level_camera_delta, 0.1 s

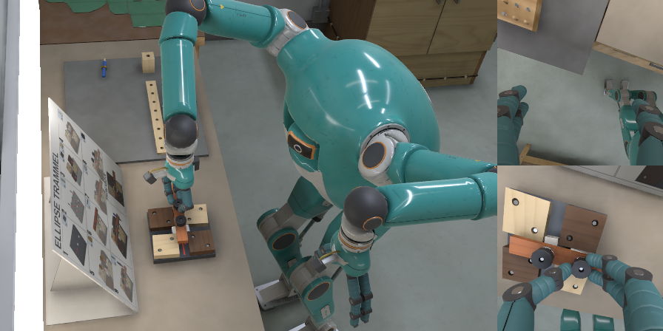R -46 1270 1051, 0 100 0, -49 0 87, 16, tips 0 -18 145, 12 15 146, -12 16 146. L 274 1101 729, 0 100 0, -46 0 89, 126, tips 0 75 145, 12 -74 147, -12 -74 147. Base. Camera 1339, 7 73 68, 100 -9 0

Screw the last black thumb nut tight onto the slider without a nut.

R500500500500520500485t500508497i500494498m500493498 L500500500 B500500500
